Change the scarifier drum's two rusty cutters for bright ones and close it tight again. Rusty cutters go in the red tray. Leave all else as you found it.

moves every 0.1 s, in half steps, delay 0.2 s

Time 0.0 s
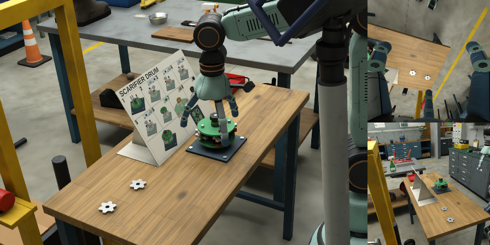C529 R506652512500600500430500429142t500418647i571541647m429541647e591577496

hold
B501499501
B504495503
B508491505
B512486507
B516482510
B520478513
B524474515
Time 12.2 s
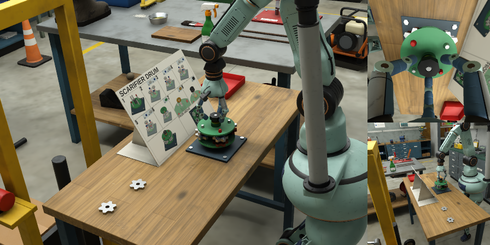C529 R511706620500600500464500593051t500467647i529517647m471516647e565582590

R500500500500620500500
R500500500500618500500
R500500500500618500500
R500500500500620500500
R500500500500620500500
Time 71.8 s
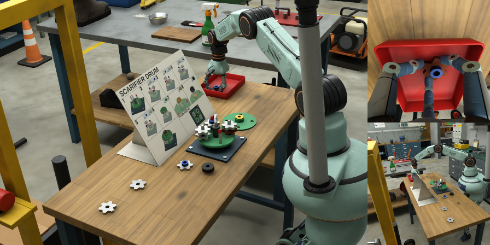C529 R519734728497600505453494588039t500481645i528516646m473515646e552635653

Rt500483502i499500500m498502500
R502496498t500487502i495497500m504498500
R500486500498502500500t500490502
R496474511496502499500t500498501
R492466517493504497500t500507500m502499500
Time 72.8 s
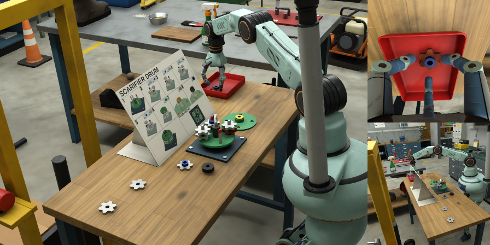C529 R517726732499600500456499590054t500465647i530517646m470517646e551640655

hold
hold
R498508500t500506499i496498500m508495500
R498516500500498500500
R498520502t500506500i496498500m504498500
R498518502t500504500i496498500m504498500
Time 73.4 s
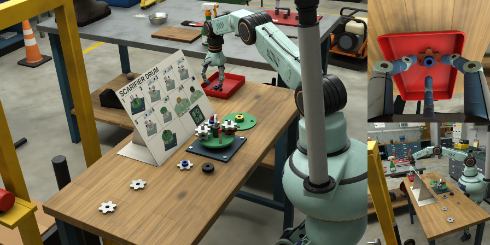C529 R517728732499600500455500589045t500469646i528516646m474515646e551642656

R500518500t500504500i496498500m502499500
R500516500t500501500i499499500m500500501
R500510500t500505499i494496498m506497498
Rt500511496i487492494m513493494
Rt500514495i483490493m517490492
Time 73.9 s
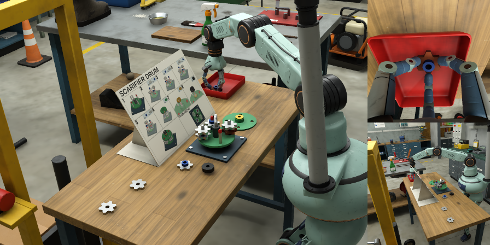C529 R517732732499600500455500589037t500474646i524514646m478513646e551644656

Rt500497501i502501502m496502502
Rt500492503i507504504m491505504
Rt500491503i509505504m490506504
Rt500493503
Rt500494502i505503502m495503502
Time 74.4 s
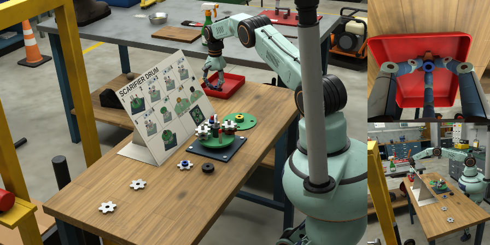C529 R517732732499600500455500589031t500476646i520511646m480511646e551644656

R500506500
hold
Rt500501500
R500508500t500503499
Rt500504499
hold
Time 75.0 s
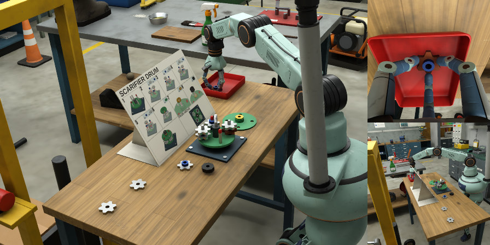C529 R517732732499600500455499589038t500471648i522513647m477513647e551644656

Rt500511500i492496501m507496501
Rt500504499i496498499m504498499
Rt500508497i491495496m509495497
Rt500511494i488493493m511494493
Rm510494495
Rt500510496i491495496m509495496
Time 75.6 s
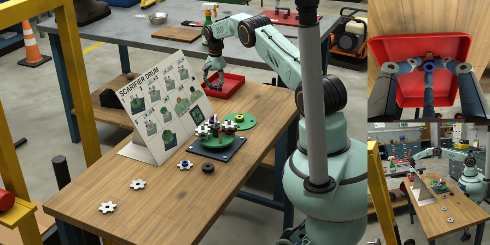C529 R517732732499600500455500589021t500479646i515509644m485509644e551644656

R500498500t500508497
R500488500
R500470500i492494496
R500446500
R500424500
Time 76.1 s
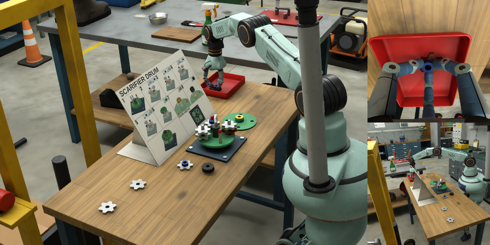C529 R517729732499600500455500589018t500481645i514509644m486508644e551642656

R500404500
R499396492
R498400474
R495414450
R490442419
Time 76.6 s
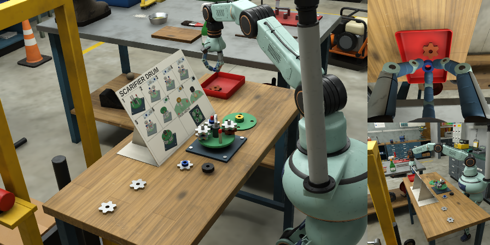C529 R517707731499600500455499589018t500481645i514508644m486508644e552634653

R487474399500502498500
R486496393
R486508391498502500500
R486510393498502500500
R486510391i491495495m508497496
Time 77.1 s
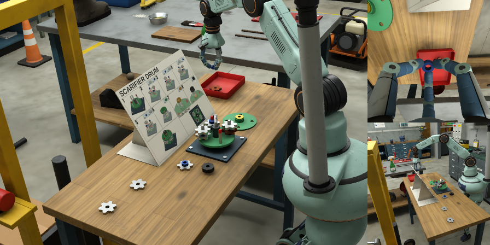C529 R514698704499600501456499590018t500481645i514508644m486508644e553606632

R486510391498502498500
R486510393498504500500
R486510391498504500500
R484510391
R478512390498502500500
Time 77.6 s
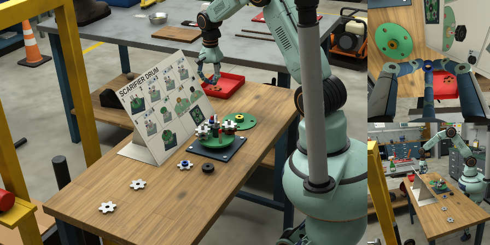C529 R510701674499600501458499591018t500481645i514509644m486508644e555593614

R474512393
R470510395498502500500
R466510396
R463512398498502500500
R457512399498504500500
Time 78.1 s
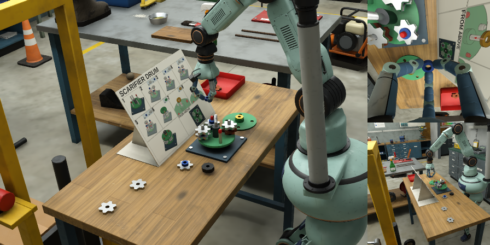C529 R503704645499600501460499592018t500481645i514509644m486508644e556588601

R453512402
R449512402498502500500
R443512405498502500500
R440512410498502500500
R434514411498502500500
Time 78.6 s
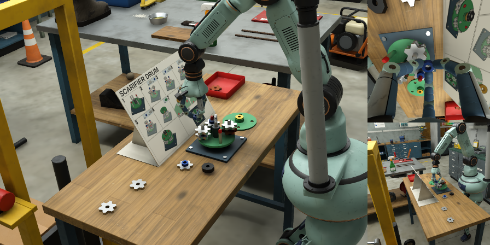C529 R491707618500600501462499593018t500481645i514509644m486508644e551588594

R433512415500502500500
R429512418500504500500
R425512418t500506498m509497496
R425514420498502502500
R425514420498502502500
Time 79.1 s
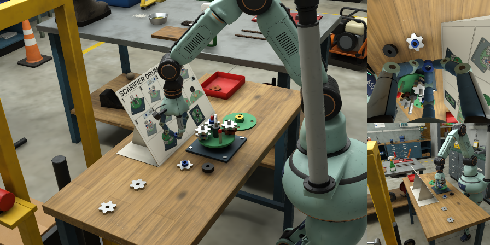C529 R472711594501600501465499594018t500481645i514509644m486508644e539593587

R423512420498502502500
R426512422
R426512422498502500500
R433516429
R445526442498502502500
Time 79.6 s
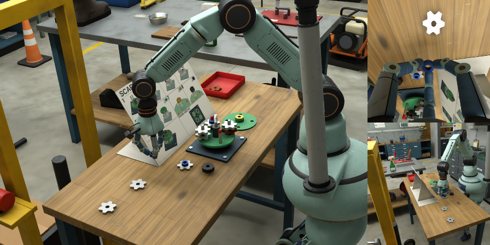C529 R452714572500600500466500594018t500481645i514508644m486509644e525604578

R459536458
R476538477500502502500
R491532491
R498516498
hold
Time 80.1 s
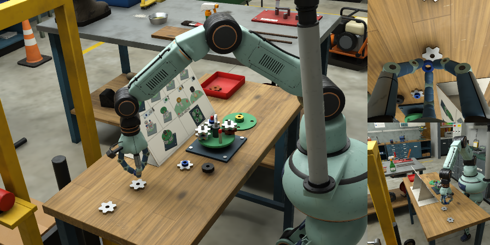C529 R443722562500600500468500595018t500481645i514508644m486509644e517613573

hold
R500500500
R498504502
R496510511
R494518515
R496522513
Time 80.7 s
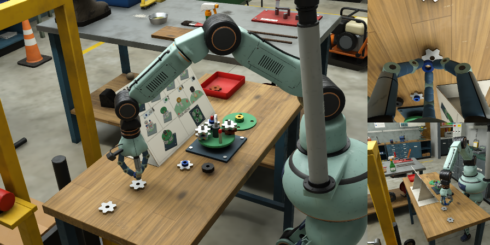C529 R443724563500600500468500595018t500481645i514508644m486509644e515615573

R497526509
R499530504
R500530502
R500522500
R502516500
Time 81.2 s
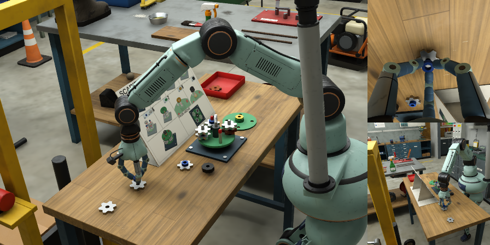C529 R442731565500600500468500595018t500481645i514508644m486509644e512619574

hold
hold
hold
Rt500504499i494497498m505498498
Rt500501500i499499500m501500500
Rt500498500i502501500m499501500
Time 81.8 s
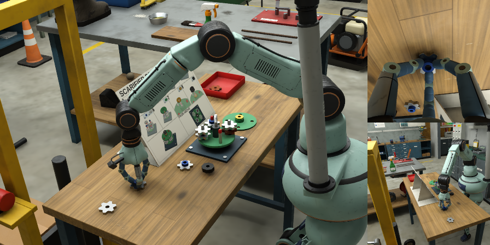C529 R442733565500600500468500595018t500481645i514509644m486509644e512620574

Rt500496500i503501500m497502500
Rt500491500i507504500m492504500
Rt500483501i515508501m485508501
Rt500481502i513507502m487507502
Rt500489501i513507502m490505502
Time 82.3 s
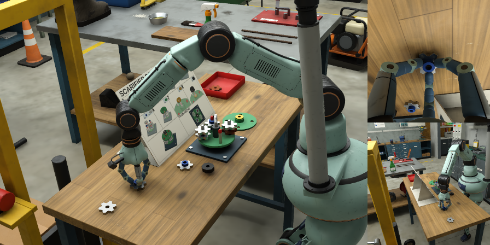C529 R442733565500600500468500595034t500473645i520512645m479513645e512620574

Rt500498501i505502501m496502501
Rt500503500i501501500
R498496500500502500500
R497486496500510500500
R499476492500528500500
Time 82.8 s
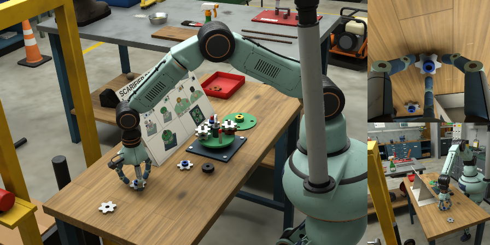C529 R442733565500600500468500595055t500464646i531518646m470518646e512620574

R500474486500554500500
R500476484500568500500
R498480484500560500500
R498484488500544500500
R499492494500522500500
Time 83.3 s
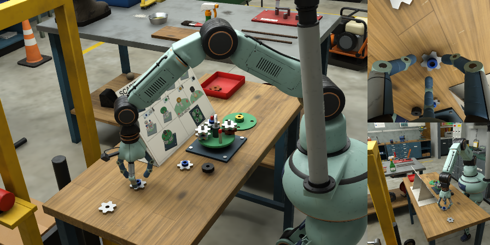C529 R442727562499600500513500599054t500465646i531518646m470518646e514617572

hold
hold
R500516500
R500530502
R500538502
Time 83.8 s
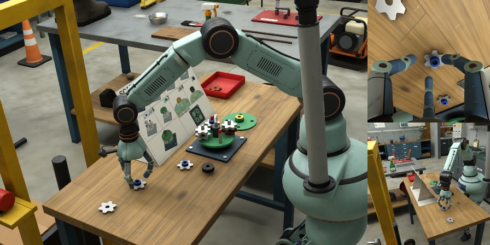C529 R441727561499600500523500597054t500465646i531518646m470518646e514617572

R500538500
R500532500
R500520500
R500510500
hold
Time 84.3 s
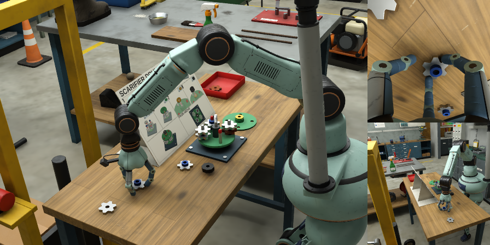C529 R441735561500600500523500597054t500465646i530518646m470518646e511621572

R500506500498500498500i500500501
hold
Ri500499501m500500501
R502506498500500500500t500504501i497498501m504498501
Rt500504500
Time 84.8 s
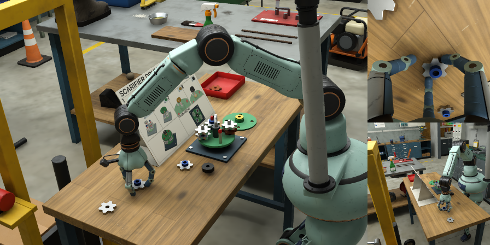C529 R441735561500600500523500597054t500465646i530518646m469517646e511622572

Rt500505500i496498500m504498500
Rt500506500i495497500m505497500
Ri495497500m505497500
Rt500505500i495497500m505497500
Rt500505500i494497500m506497500
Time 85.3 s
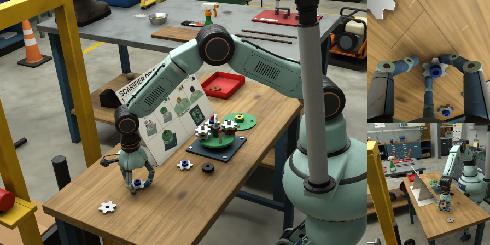C529 R441735561500600500523500597048t500472647i530517647m471516647e511621572

R500508498t500505500i494497499m506497499
Rt500505500i494497499m506497499
Rt500505500i493497499m507497499
Rt500505500m506497499
Rt500503500m502499500
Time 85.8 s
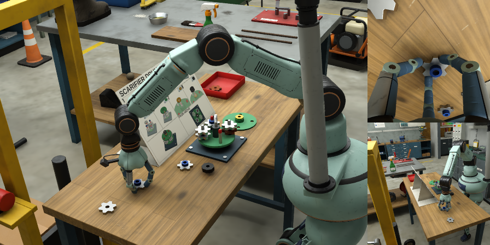C529 R441735561500600500523500597040t500479647i528515647m473515647e511621572

Rt500506497i490495496m510495496
Rt500513494i481490492m519489492
Rt500518490i475486487m527485486
Rm525486487
R500504500m525486488
R500496500i476487489
R500484500
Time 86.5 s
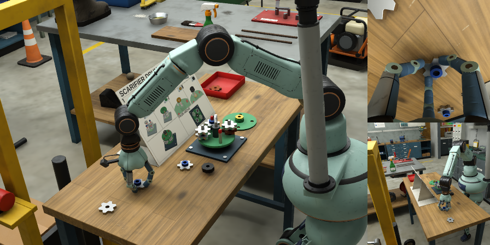C529 R441735561500600500523500597034t500482646i526514646m475514646e511622572

R504462501
R513444506500498500500
R531444518500494500500
R551452529500490500500
R569462540500488498500
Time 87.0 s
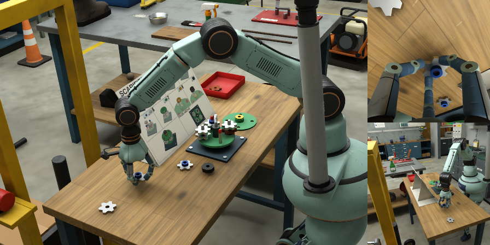C529 R443727562500600500521500598034t500483646i526515646m475514646e514617573

R584466548500486498500
R588470550500484500500
R593468551500482500500
R593468553500484498500
R591468553502484498500
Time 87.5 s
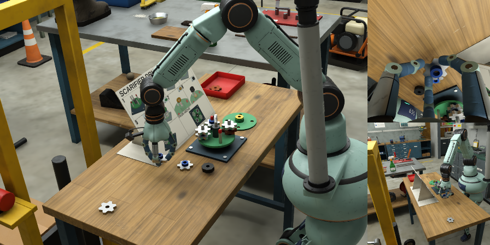C529 R466717575499600499507501600034t500483646i526515646m475514646e533597580

R591470553502484498500
R591470551500484498500
R591468551500482498500
R591468553502482498500
R589470551502484498500
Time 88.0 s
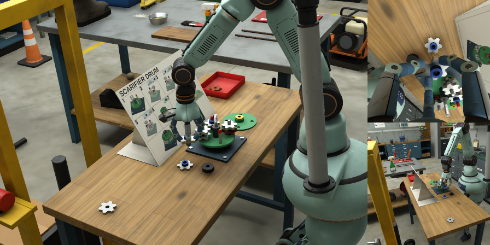C529 R488709589499600499493501600034t500483646i526515646m475514646e549587585

R586472548502484498500
R577484545502486498500
R564502537500488498500
R538520523
R516528512502498498500
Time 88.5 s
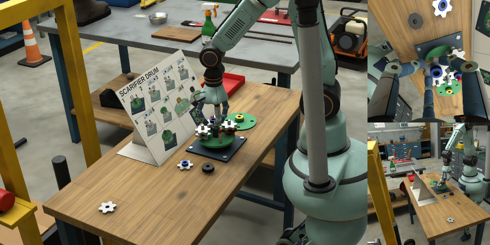C529 R513704603499600499478501597034t500483646i526515646m475514646e571580585

R505520503
hold
R502500500
hold
R500500500
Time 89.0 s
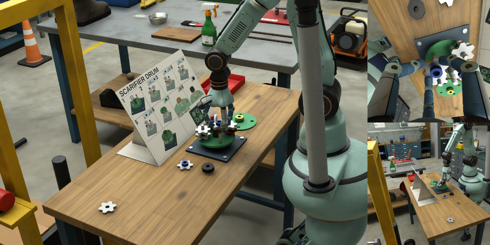C529 R515708604500600500477500597034t500483646i525515646m475514646e569580586

R500508500t500516492m525487488
R502516500
R502518500500500502500
R500518500
R500520500
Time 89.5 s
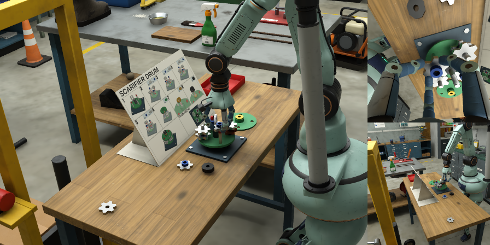C529 R515710604500600500477500597034t500483646i526514646m475515646e568581586

R500520500
R500526500
R502536500
R500540500
R500538500
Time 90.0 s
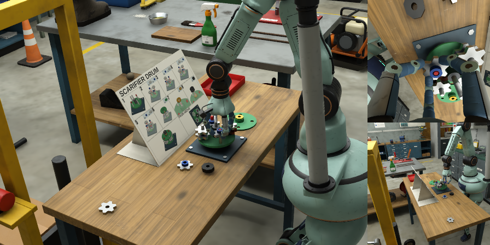C529 R515718604500600500477500597034t500483646i526514646m476515646e561583589

R500530500
R500520500
hold
R500502500
hold
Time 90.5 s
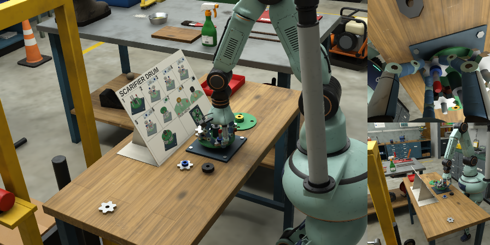C529 R515725604499600500477500597034t500483646i526514646m476515646e554586591

hold
Rt500508496i487494495m512493495
Rt500501500i499500500m501500500
Rt500498500i502501500m498501500
Rt500496500i503502500m497502500
Rt500485500i508505500m492505500
Rt500484500i509506500m491505500
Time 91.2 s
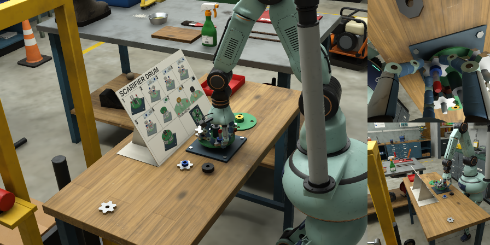C529 R515725604499600500477500597037t500481646i527515646m474515646e554586591

Rt500488500i509506500m490505500
Rt500496500i507505500m492504500
R502494500m494503501
R500476500
R500458500i499500501m501499501
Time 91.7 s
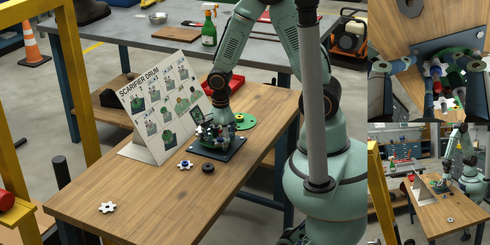C529 R515725604499600500477500597062t500465646i536520646m465520646e554586591

R500448500i497499500m506497500
R498442498i495497500m508496500
R493436497500498500500i493496500
R478448489500494500500i494496500m504498500
R454470475500488498500
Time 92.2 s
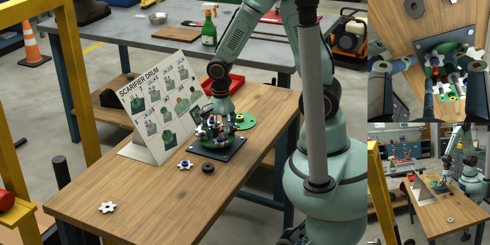C529 R515712604499600500476500597059t500466646i535520646m467519647e568581586

R430496462500482498500
R416520454500480500500
R414534450500478500500
R418536454500478500500
R427546460498482502500
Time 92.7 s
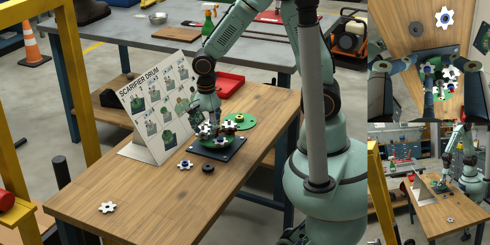C529 R499709594500600501463499593053t500466646i530517646m470518647e556584586

R443562468498486502500
R463564479498490502500
R482552490
R495532497
hold
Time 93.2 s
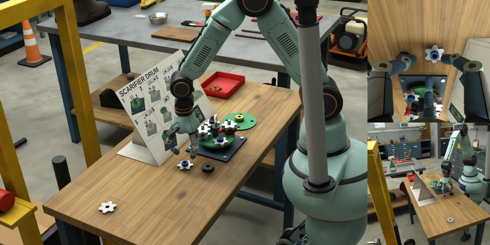C529 R483723586500600500450500587053t500466646i530517646m470517647e538594585

hold
hold
R500516500500502500500t500499500m499500500
R502532498
R502538498500502500500
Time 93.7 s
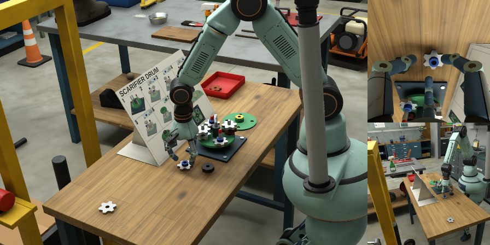C529 R483726585499600500451500587053t500466646i530517646m470517647e536595585

R500538500
R500530500
R500520500
R500510500
Ri500501500
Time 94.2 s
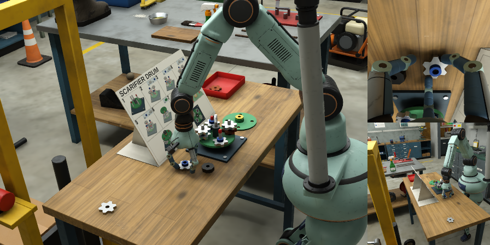C529 R483735585500600500452500588054t500465646i530517646m469517647e530600585

hold
hold
Rt500504500i496499500m504498500
hold
Rt500504500
Rt500504500i496498500m504498500
